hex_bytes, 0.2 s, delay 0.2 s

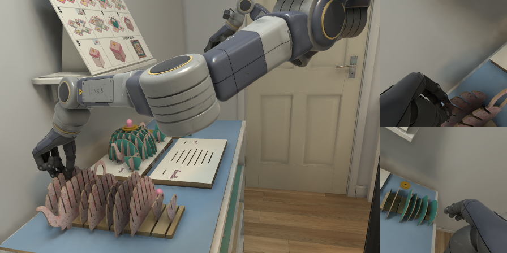R 111 120 1208, 0 100 0, -82 0 57, 96, tips 15 -12 123, 21 106 124, 4 106 125, -13 107 122, -28 104 102. L -330 321 635, 4 100 -1, 94 -4 -34, 0, tips 16 -42 124, 21 -55 124, 3 -54 123, -10 -40 66, -21 -39 60. Base. Camera 436, -2 32 95, 100 6 0

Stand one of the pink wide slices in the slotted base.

8008008008008008000008008008008008008008008008008008008008008008008088175E6800800800FFF800800800800800800800800800800800800800800800800800800
